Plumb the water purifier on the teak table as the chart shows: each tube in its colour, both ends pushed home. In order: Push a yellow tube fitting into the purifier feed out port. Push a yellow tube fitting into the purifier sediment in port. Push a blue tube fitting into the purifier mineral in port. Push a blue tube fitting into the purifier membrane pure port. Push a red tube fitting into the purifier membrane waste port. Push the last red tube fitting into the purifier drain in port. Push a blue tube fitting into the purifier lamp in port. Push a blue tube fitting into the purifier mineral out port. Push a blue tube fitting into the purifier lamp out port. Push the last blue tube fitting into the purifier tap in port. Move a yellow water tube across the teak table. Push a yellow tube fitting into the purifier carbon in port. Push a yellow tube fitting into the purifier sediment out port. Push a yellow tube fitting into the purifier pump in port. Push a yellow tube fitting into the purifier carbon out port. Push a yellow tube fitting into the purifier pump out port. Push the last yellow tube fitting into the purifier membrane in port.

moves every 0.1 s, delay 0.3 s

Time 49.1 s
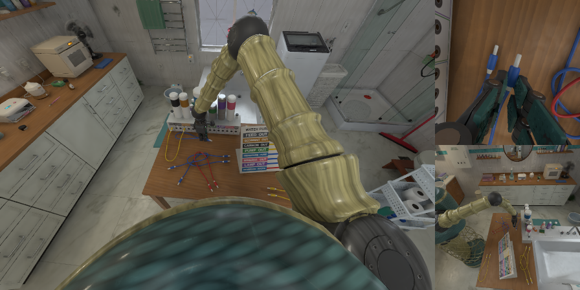C552 R472693419503600500483501402012e522534373 E482552

R499437502500494500500e521462486
R504438501499492500500e525463485
R516446495499484500500e535467486
R530459489499475500500e546473488
R542484483499470500500e552485493
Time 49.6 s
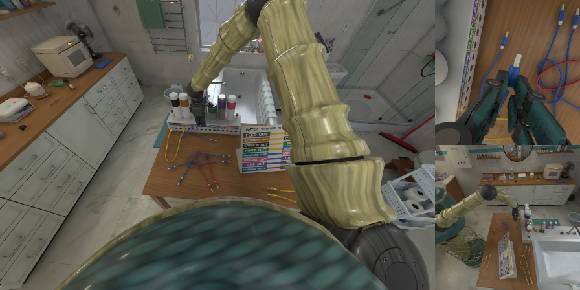C552 R472659421503600501492501400012e533512365 E482552

R548508479499467500500e551498499
R549526479499465500500e548509503
R547534482499465499500e543516506
R543539488499465499500e538524509
R537544496499465500500e533531512
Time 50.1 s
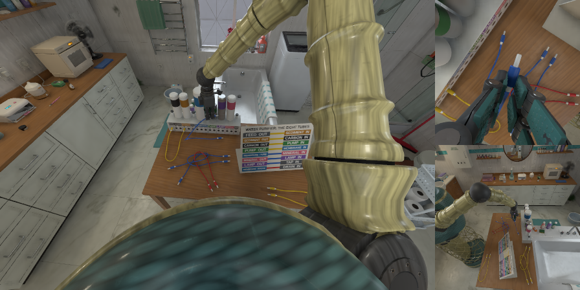C552 R491649413502600502542501409012e559506362 E482552

R527549507500465500500e524541517
R517553516500466500500e516547519
R509554522500469500500e507552520
R505553524500473500500e502552518
R503548523500480500500e497547515
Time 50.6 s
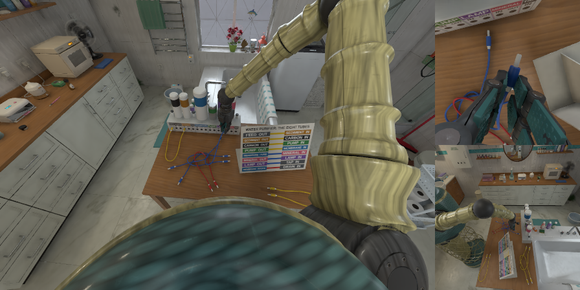C552 R510673411501600502589500455012e575526370 E482552

R502542521501488501500e494540512
R500532517e494530508
R499521511501498500500e495520505
R499510506
R498502502
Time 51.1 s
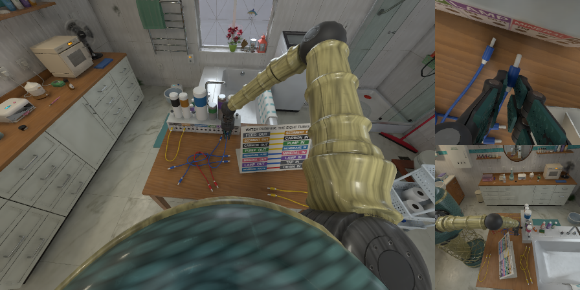C552 R514700423500600501600500492012e574550378 E482552

hold
hold
hold
R499499504
R500498508
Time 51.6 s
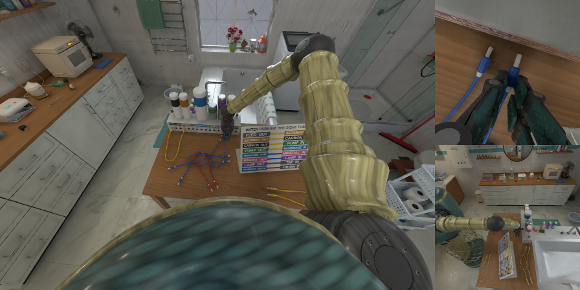C552 R513704426500600502600500493012e573553379 E482552

R501498510
R501499511
R501500515
R501500517501500500500
R501500513
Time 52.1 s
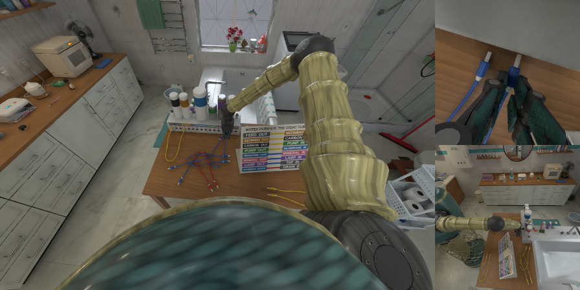C552 R513703429500600502600500493012e573554379 E482552

hold
hold
R500499506
hold
hold
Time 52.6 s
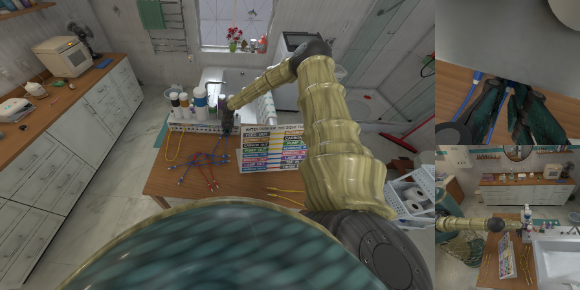C552 R514704433500600501600500493012e573556379 E482552

R500499503
R500500500501500500510
R500500499501500500509
Re503499499
hold
R500497499
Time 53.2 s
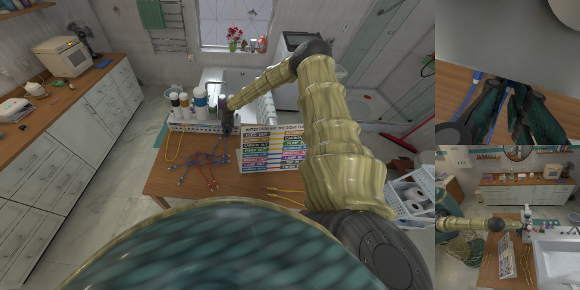C552 R514704433500600501600500493020e573556379 E482552

R499489498
R498480497500501500504
R494475495501504500500
R489478494501508500510e496482497
R482497494500512500500e483495502
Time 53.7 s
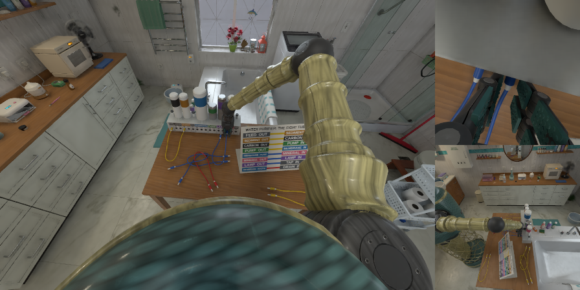C552 R514701432500600502600500493022e574552378 E482552

R477516495500513500505e473507506
R478523496500510499500e474512506
R484517497501505500500
R492509497
hold
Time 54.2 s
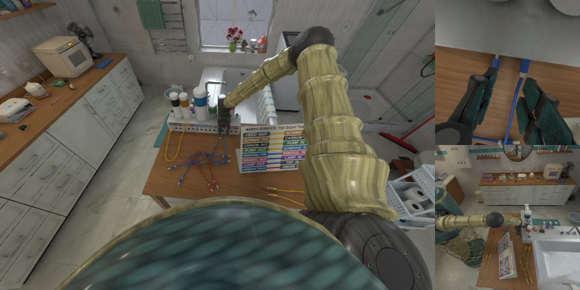C552 R505699429501600503597500475039e565550379 E482552

hold
R498500500
R498501501500499500495
R496508503500493499500
R495516504500489499500
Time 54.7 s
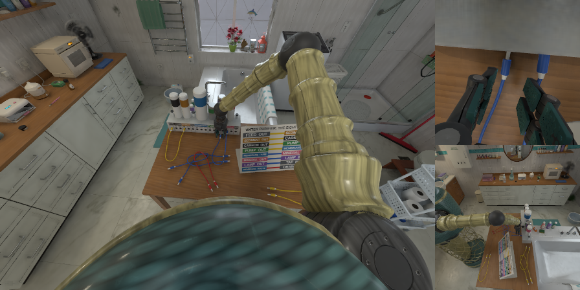C552 R502702429501600504596501472039e562552380 E482552

R496521503500492500500
R498520502e498519503
R500513500
R500506499
hold
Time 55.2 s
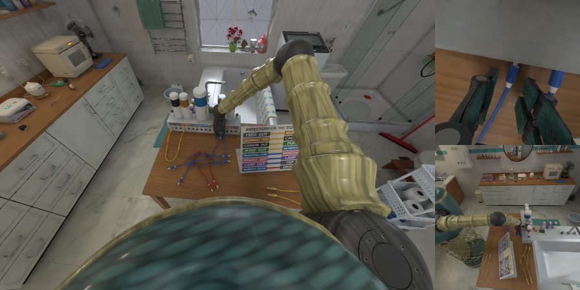C552 R501710430501600503599500483035e560560381 E482552

R500501499
R500501499500500500466
hold
hold
hold
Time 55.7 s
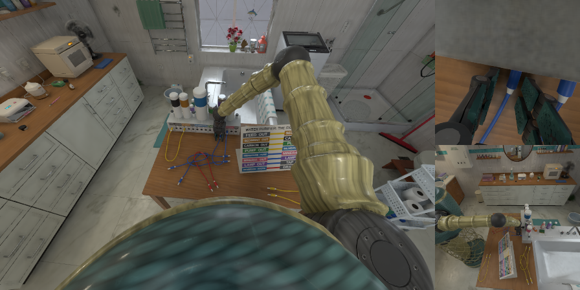C552 R501712431500600504599500483034e560561381 E482552

hold
hold
R500491500
R499480499
R493469495
R486464489500499500500e500471495
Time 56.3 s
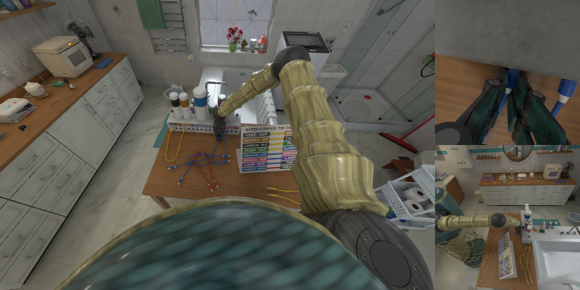C552 R500712430500600504599500483012e560560381 E482552

R475470481499498500500e493476496
R465481476499497500500e482484498
R458489482499497499500e473493500
R454492492499497499500e472501501
R453495503499496500500e472509502
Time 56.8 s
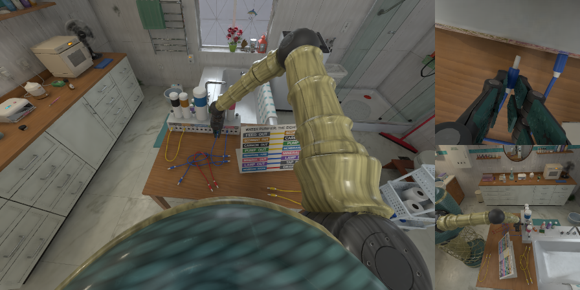C552 R492696424500600504599501485012e556547379 E482552

R457500512499496501500
R468512517
R478521518500499501500
R489523515
R497518510
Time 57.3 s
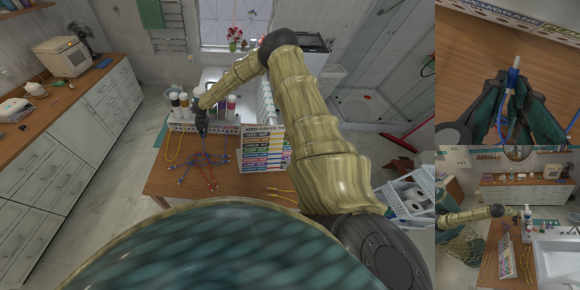C552 R469694424500600502600500492012e541554381 E482552

R501510505
hold
hold
hold
R501500499
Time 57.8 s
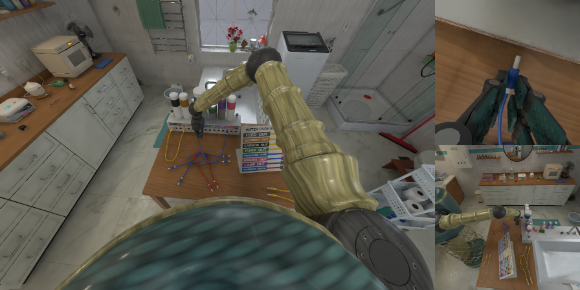C552 R465704430500600502600500492012e537562381 E482552

hold
R500499500
R500499504
R501500507e503506501
R502501510e504508501
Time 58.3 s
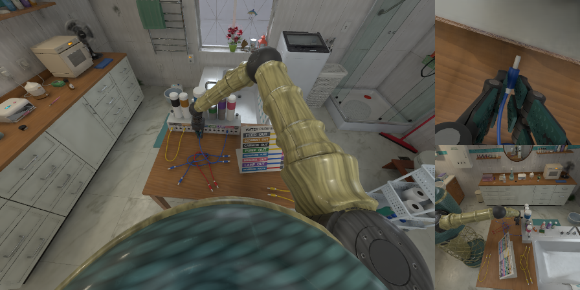C552 R465703430500600502600500492012e537562381 E482552

R502500512e503508501
R502499515
R501500519
R501501514
hold
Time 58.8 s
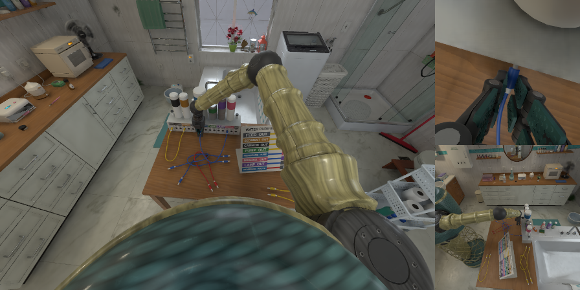C552 R466704435500600501600500493013e539566382 E482552

hold
R500500503
R500500500501500500510
R500500499
hold
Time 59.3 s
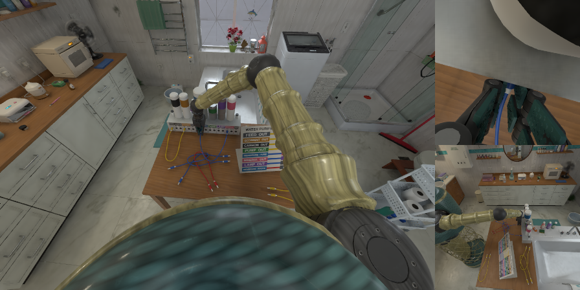C552 R466704437500600501600500492012e538567382 E482552

hold
R498497499
R498489498
R499479496500499500500
R502471491500493500500e510477499
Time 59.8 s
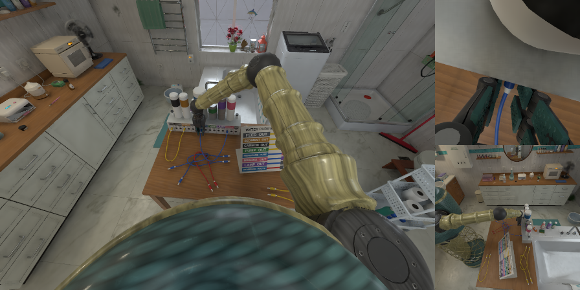C552 R466703437500600502600500492023e538566382 E482552

R503469485500486500500e517475498
R503479478500478499500e518481498
R504492473499471499503e516487498
R505500470499467500503e515492499
R505500470499465500500e516494499
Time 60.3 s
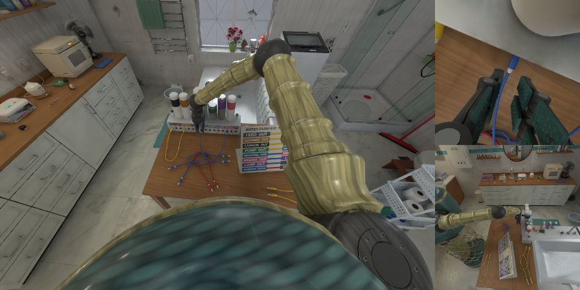C552 R467690430500600503599500513023e544555381 E482552

R505500469500465500500e516495499
R505501469500465500500e515496499
R506501469499466499500e514497499
R505501469499466499503e512498499
R505501469500465500500e512498499
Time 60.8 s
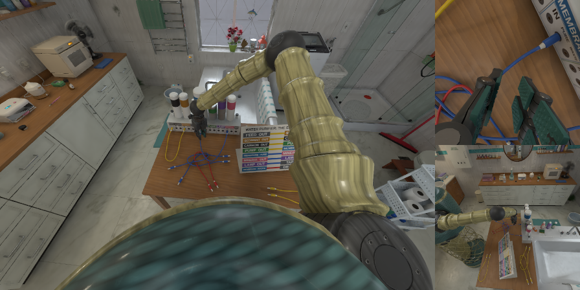C552 R470691414498600502571500571026e552551380 E482552

R505501469500465500500e511498499
R505501469499466500500e509498499
R505501469499466500500e508498499
R505501470499466500500e508498499
R506501469499466500503e506499499
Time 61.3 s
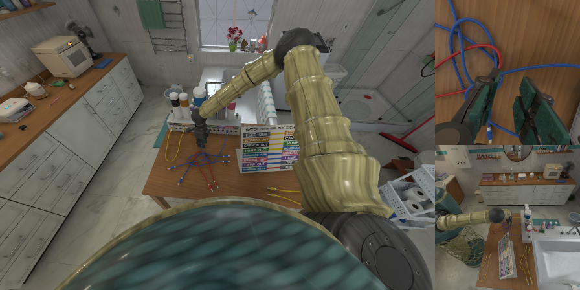C552 R473691396497600501512500599029e558549380 E482552

R506501469500465499500e504498499
R505501469500465499500e502497499
R504501469499465500500e501499500
R505501469499465500500e501498500
R506501469499466500500e497496499
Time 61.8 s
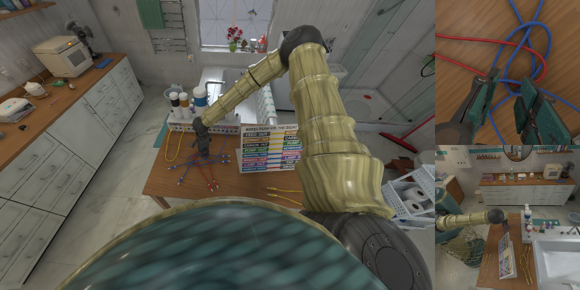C552 R476691380498600499449499586032e561547379 E482552

R506502469499466500503e495496499
R505501469500466500500e492495499
R504500469500465499500e491495500
R505501469499465499500e490496500
R506501469499465500500e487494499
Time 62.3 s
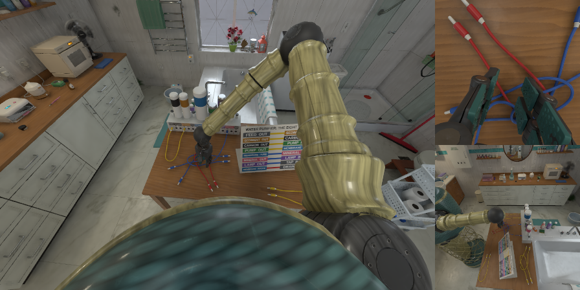C552 R480692363498600498407499536035e559545379 E482552

R505502469499466500500e484494499
R504503470500467499503e482496500
R504509473500471499500e480503501
R504515477499475500500e481508502
R503520486499484500500e484514503
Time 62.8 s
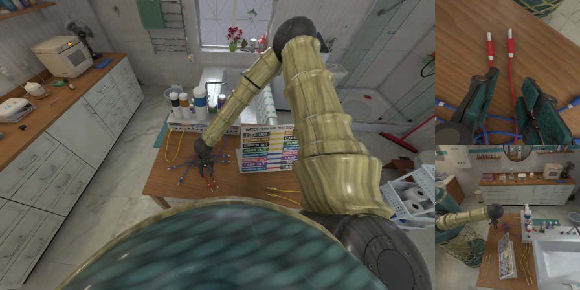C552 R483693346501600497404500471036e552543378 E482552

R502520494500493500500e489517503
R500512498500498500500e495511502
Re500503501
hold
R500500500
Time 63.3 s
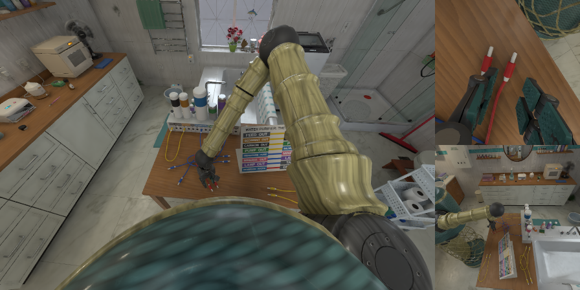C552 R484702339502600497415500447038e545549379 E482552

hold
R500500500
R500501500500500500488
R502509500501502500500
R504518501502504501500
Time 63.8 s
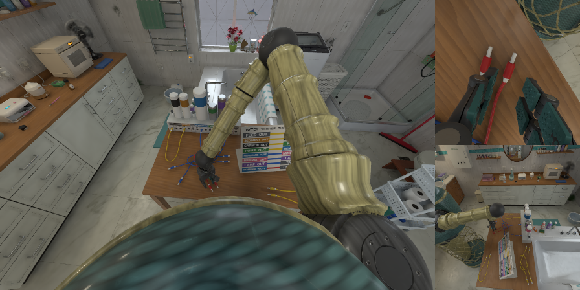C552 R484702339502600497415500447038e545549380 E482552

R503522501
R501520500e500521503
R499513499e500515502
R499506500
R500502500
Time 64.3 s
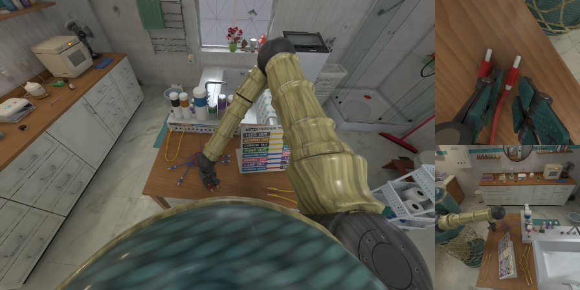C552 R485711339501600498413500450026e545558381 E482552

hold
hold
hold
R500502500500500499490
R500502500500500499490
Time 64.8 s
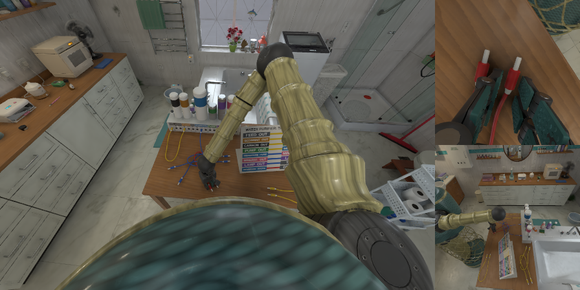C552 R485712340500600499413500450025e545559381 E482552

R500502500499500500480
hold
R501502500500500499500
hold
hold
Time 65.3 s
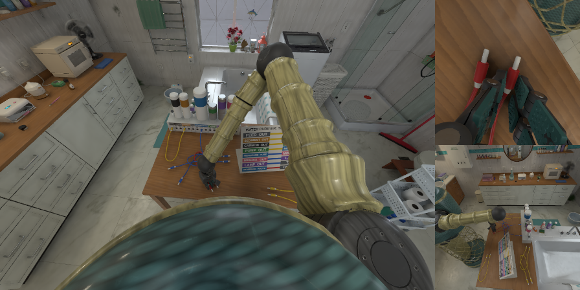C552 R485712340500600498413499450013e546559382 E482552

hold
R500490500
R500476500500501500500e506478497
R499459501500504500500e512465494
R499447502500510500500e518455491
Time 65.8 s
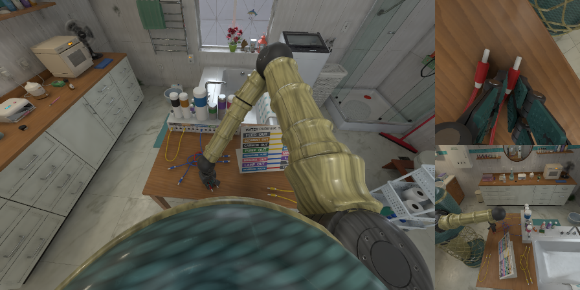C552 R485711340501600499413500450012e545557381 E482552

R499440503500520500500e524453488
R498438502500528500500e530456486
R498437502500533500500e532457484
R499436502500535500500e532457481
R499435501500535500500e531457478
